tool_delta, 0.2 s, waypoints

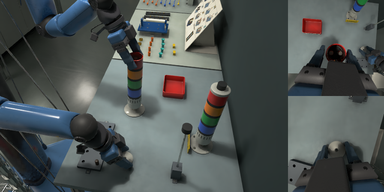R -48 661 387, 47 87 12, 25 0 -97, 55. L -21 424 631, 46 88 -12, -26 0 -97, 68. Base. Camera 1503, 2 69 72, 100 -2 0

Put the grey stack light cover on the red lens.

R502500497500500500495 L503500495 B500500500
